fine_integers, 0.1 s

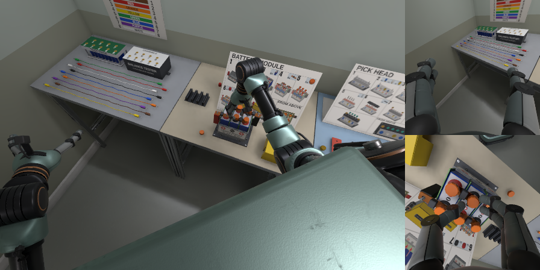R 506 -358 167, 0 0 -100, 14 99 0, 25, tips 0 -22 145, 12 20 147, -12 20 147. L 530 282 348, 93 4 -37, -5 -97 -25, 126, tips 0 75 145, 12 -74 147, -12 -74 147. Base. Camera 116 -27 801, 47 -20 -86, -39 -92 0
50638,-35812,16665,2255,31325,22,2494,0,-2169,14548,1151,2023,14660,-1152,2048,14665,53038,28211,34843,-24430,2797,-16490,12610,0,7513,14545,1152,-7407,14654,-1151,-7407,14654,0,0,0

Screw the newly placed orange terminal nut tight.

50703,-35811,16610,-5948,30852,32,2486,0,-2119,14542,1152,1958,14653,-1151,2002,14661,53040,28222,34840,-24430,2791,-16501,12610,0,7516,14543,1152,-7410,14652,-1151,-7410,14652,2,-2,1
